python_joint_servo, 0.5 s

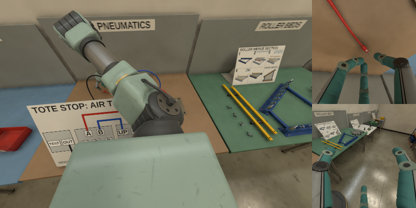R joints 101 114 -55 137 -78 62 -77, 316 -361 438, 83 43 -35, 28 -87 -40, 142, tips 0 -82 147, 71 41 147, -71 41 147. L joints 61 136 -137 74 -76 36 162, -321 738 62, -34 22 -91, -47 -88 -3, 19, tips 0 36 147, 7 -4 147, -7 -4 147. Torso joints 388. Base. Head 85 49. Camera 26 78 570, 6 65 -76, 100 -9 0
right.servo_j([1.757, 1.983, -0.956, 2.386, -1.367, 1.080, -1.341])
right.gripper.move(0.142)
right.move_thumb(0.000, -0.082, 0.147)
right.move_index(0.071, 0.041, 0.147)
right.move_middle(-0.071, 0.041, 0.147)
left.servo_j([1.056, 2.374, -2.387, 1.288, -1.318, 0.626, 2.821])
left.gripper.move(0.019)
left.move_thumb(0.000, 0.036, 0.147)
left.move_index(0.007, -0.004, 0.147)
left.move_middle(-0.007, -0.004, 0.147)
torso.move(0.388)
base.move(0.000, 0.000, 0.000)
head.move(1.483, 0.856)

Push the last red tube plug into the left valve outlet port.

left.servo_j([1.077, 2.356, -2.410, 1.270, -1.317, 0.624, 2.844])
left.gripper.move(0.018)
